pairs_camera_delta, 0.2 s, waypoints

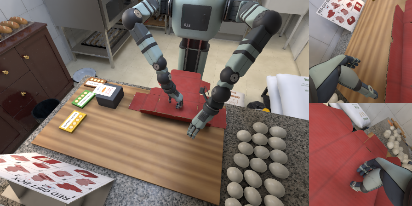R 111 -1 980, -17 55 82, 93 36 -4, 30, tips 13 18 105, 18 60 105, 3 61 105, -11 61 102. L 193 109 789, 12 54 84, 75 -60 28, 81, tips 12 10 103, 18 -91 104, 3 -90 105, -11 -90 102. Base. Camera 1514, -2 -67 -75

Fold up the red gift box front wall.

R: position x=-1 y=+4 z=+6 rotation rx=+0.5 ry=-0.3 rz=+0.5 grip=+9 thumb thumb_x=+0 thumb_y=+0 thumb_z=+0 index index_x=+1 index_y=+8 index_z=+1 middle middle_x=+0 middle_y=+10 middle_z=+3 ring ring_x=+0 ring_y=+0 ring_z=+0 | L: position x=+9 y=+28 z=+23 rotation rx=-2.2 ry=-4.1 rz=-1.3 thumb thumb_x=+0 thumb_y=+0 thumb_z=+0 index index_x=-1 index_y=+2 index_z=+1 middle middle_x=+0 middle_y=+0 middle_z=+0 ring ring_x=+0 ring_y=+0 ring_z=+0 | base forward=+0 left=+0 turn_left=+0.0
